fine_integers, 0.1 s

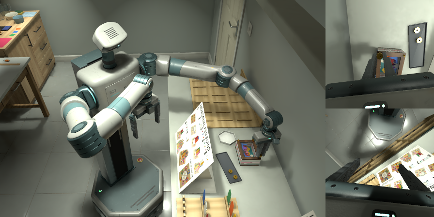R 359 -45 336, 0 0 -100, 0 100 0, 128. L 767 393 95, 0 0 -100, -55 -84 0, 20. Base. Camera 1036 -586 1227, -54 52 -67, 71 71 -3
35911,-4469,33649,0,-31395,32,12800,76728,39330,9492,30118,-8929,-12,1993,0,0,0

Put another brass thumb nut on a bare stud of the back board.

35923,-4464,33647,0,-31393,10,12800,76834,39323,9191,30128,-8928,10,1717,-1,1,-2
